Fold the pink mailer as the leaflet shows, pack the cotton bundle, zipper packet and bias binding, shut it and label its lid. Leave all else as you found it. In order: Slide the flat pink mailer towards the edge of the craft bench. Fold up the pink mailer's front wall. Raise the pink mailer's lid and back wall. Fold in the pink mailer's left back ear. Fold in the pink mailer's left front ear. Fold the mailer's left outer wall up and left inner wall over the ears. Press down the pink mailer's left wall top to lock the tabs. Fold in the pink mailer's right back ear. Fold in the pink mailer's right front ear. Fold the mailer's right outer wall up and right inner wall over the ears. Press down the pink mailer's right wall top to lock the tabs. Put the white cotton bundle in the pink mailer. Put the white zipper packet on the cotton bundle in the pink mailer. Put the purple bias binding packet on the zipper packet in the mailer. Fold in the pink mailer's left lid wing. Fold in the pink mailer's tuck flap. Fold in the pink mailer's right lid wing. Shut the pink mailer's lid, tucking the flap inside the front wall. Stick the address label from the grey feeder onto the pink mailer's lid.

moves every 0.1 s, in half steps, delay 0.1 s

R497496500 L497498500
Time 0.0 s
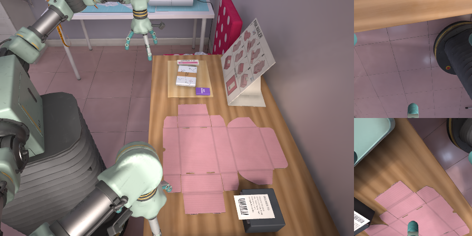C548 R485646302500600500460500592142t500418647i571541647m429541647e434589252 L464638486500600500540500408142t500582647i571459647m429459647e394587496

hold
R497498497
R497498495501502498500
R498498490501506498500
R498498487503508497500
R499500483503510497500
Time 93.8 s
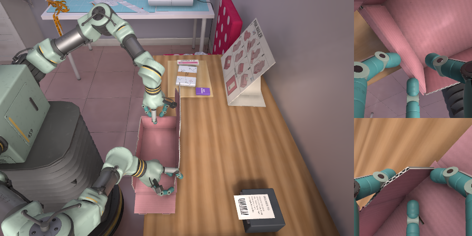C548 R500690346570570510430571496050t500467646i529516646m472516647e438622279 L480675411500600501501501400037t500526646i523486648m478487648e434592459

L499500502i500501499m500500499
hold
R498514493 Lt500507500i505497499m494497499
R499500489 Lt500514500i511493499m488494499
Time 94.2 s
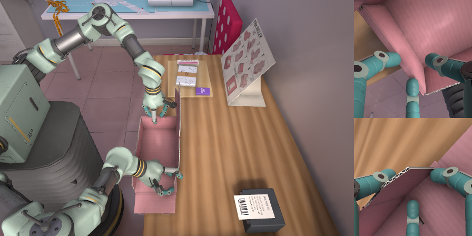C548 R500690346570570510430571496050t500467646i529517647m471517647e438621279 L480675411500600501501501400037t500526646i523487647m478486647e434592459

R499488476i496498499
R499484455t500501500m493522501e482486477
R498482438t500499500i498495498m495519500e471484463 Lm496498500
R498484428t500498501i502499500m500509499 L494492500497500500500
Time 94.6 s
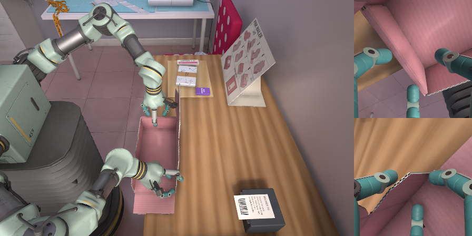C548 R500687341570571509429571495056t500469646i525516646m464531649e437620276 L480675411499600501501501400062t500540646i534480646m467481647e434592459

R503484434490488505500i503501501m504503499 L495484493
R509478452481464516500m506497499 L494470482
R512472473477444525500t500499500i502501501m506487499 L495464469496510499500
R513470488479436524500m505483499 L495472462488530498500
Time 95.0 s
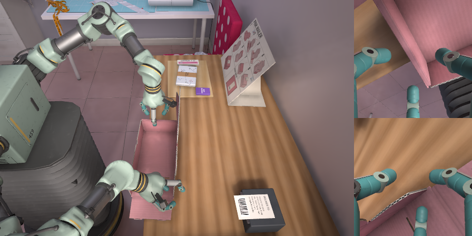C548 R501685331564576512427565481059t500467647i528516647m467535648e429616268 L480672409499600500500500400064t500540646i534480646m466480647e434591459

R512472495482438521500i501500500m503485499 L498486462480548496500
R513474498486440517500m502490499 L500498463475556495500
R514474499489440517500 L501502464475558492500
R513476498493438515500 L501502462477558491500
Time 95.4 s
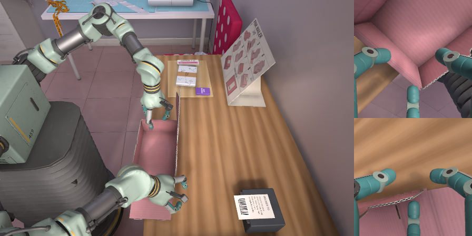C548 R504681329546585524434552446051t500467647i528517647m471518647e428609268 L480670401500599488471488405064t500540646i534480646m466480647e434593460

R511476499497436513500 L502500460475558489500
R510476498499434510500e523530517 L504500459475558487500
R513476498502432507500e529542522 L504502459473560482500
R513476498505428507500e538544535 L502504457471562478500
